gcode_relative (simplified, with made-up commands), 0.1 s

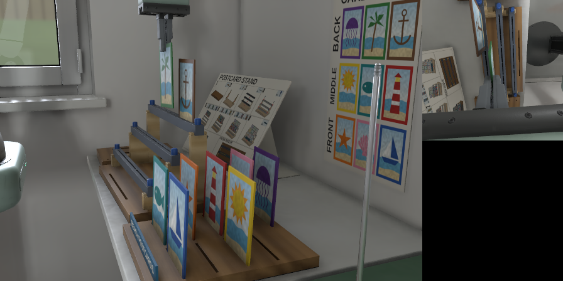R 476 -12 353, -2 -9 -100, -100 -4 2, 2. Base. Camera 226 -974 348, 35 91 -22, 93 -35 0

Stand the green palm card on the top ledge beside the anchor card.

G91 G1 X4.9 Y7.2 Z-1.7 A-0.1 B0.0 C0.2 S0.0
